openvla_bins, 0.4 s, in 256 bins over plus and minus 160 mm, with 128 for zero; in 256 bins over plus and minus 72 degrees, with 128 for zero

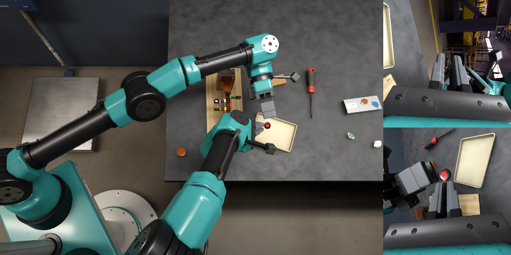R 200 -2 919, 68 -26 69, 4 95 31, 5. L 241 -41 923, 22 97 -1, -27 5 -96, 13. Camera 1041, 0 -32 -95

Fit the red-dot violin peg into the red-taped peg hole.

128 128 128 128 128 128 1 132 146 127 137 129 125 34
